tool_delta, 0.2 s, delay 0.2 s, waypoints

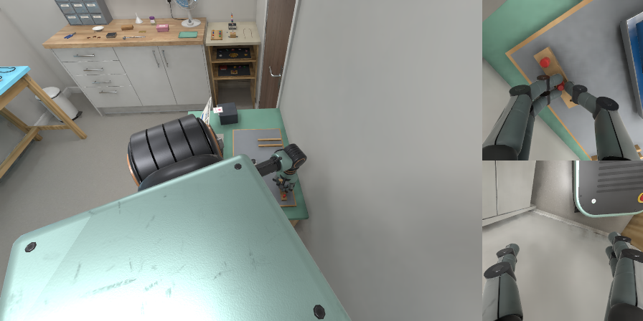R 233 1055 -258, 4 100 -2, -41 4 91, 126, tips 0 -75 146, 12 74 147, -12 74 147. L 192 776 411, 0 100 0, -87 1 50, 2, tips 0 11 145, 12 -8 146, -12 -8 147. Base. Head 65 54. Camera 1682, 0 81 59, 100 0 0

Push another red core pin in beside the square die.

R500500500501500499500 L500501488499500499498t500497499i500503499m500503499 B500500500 E499500
